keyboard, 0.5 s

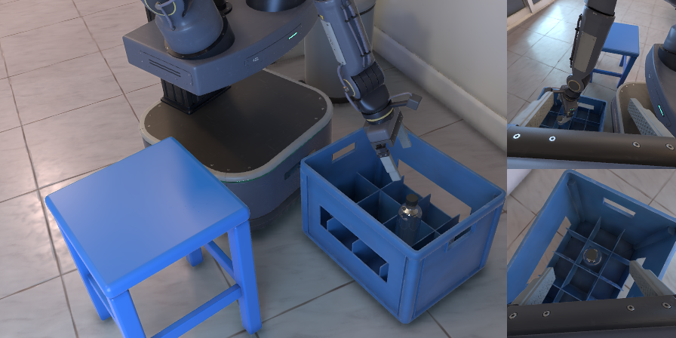R 270 864 991, 40 90 -16, -37 0 -93, 110. L 259 494 1170, -54 62 -57, -71 3 71, 110. Camera 1211, -5 66 75, 100 8 0

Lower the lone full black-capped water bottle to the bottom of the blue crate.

esc
